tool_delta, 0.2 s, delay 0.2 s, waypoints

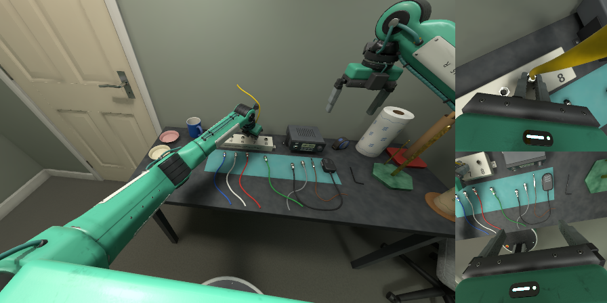R 374 247 441, 0 100 0, 99 0 -12, 110. L 142 536 670, 35 87 36, 73 -1 -69, 17. Camera 596, 0 70 72, 100 0 0

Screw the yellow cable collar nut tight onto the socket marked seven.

R500500500 L501497501463500566495
